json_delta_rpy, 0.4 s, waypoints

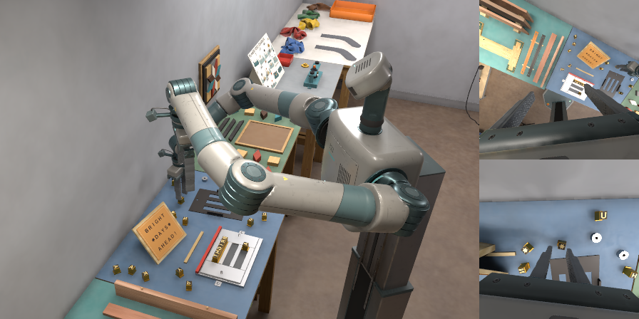R 519 -603 58, 0 0 -100, -68 -73 0, 36. L 569 -103 544, 0 0 -100, 0 -100 0, 128. Base. Camera 729 989 1359, -23 -79 -57, -96 26 3

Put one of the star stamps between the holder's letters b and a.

{"right": {"position": {"x": 2.8, "y": -12.0, "z": -1.1}, "rotation": {"roll": -0.1, "pitch": 0.2, "yaw": -3.3}}, "left": {"position": {"x": -0.3, "y": 0.7, "z": 0.3}, "rotation": {"roll": -0.1, "pitch": 0.0, "yaw": 0.0}}, "base": {"forward": 0.0, "left": -0.1, "turn_left": 0.0}}
